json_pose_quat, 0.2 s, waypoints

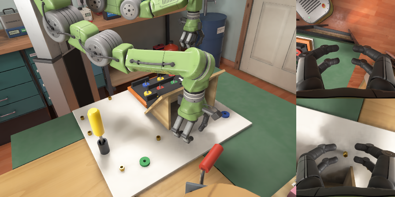R 588 -302 29, 0 0 -100, -44 -90 0, 40, tips 18 -28 131, 18 28 130, -18 28 130, -18 -28 131. L 507 242 104, 0 0 -100, 51 86 0, 30, tips 18 23 131, 18 -23 131, -18 -22 130, -18 23 131. Base. Camera 636 -791 529, -29 76 -59, 95 31 -7
{"right": {"position": [0.588, -0.302, 0.029], "rotation": [0.001, 0.974, -0.226, -0.001], "gripper": 0.040, "thumb": [0.018, -0.028, 0.131], "index": [0.018, 0.028, 0.130], "middle": [-0.018, 0.028, 0.130], "ring": [-0.018, -0.028, 0.131]}, "left": {"position": [0.507, 0.242, 0.104], "rotation": [0.000, 0.263, 0.965, -0.001], "gripper": 0.030, "thumb": [0.018, 0.023, 0.131], "index": [0.018, -0.023, 0.131], "middle": [-0.018, -0.022, 0.130], "ring": [-0.018, 0.023, 0.131]}, "base": [0.000, 0.000, 0.000]}

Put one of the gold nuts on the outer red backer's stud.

{"right": {"position": [0.587, -0.301, 0.024], "rotation": [0.001, 0.974, -0.226, 0.002], "thumb": [0.018, -0.028, 0.130], "index": [0.018, 0.029, 0.131], "ring": [-0.018, -0.027, 0.130]}, "left": {"rotation": [-0.004, 0.263, 0.965, 0.000], "middle": [-0.018, -0.023, 0.131]}, "base": [0.001, 0.000, 0.001]}
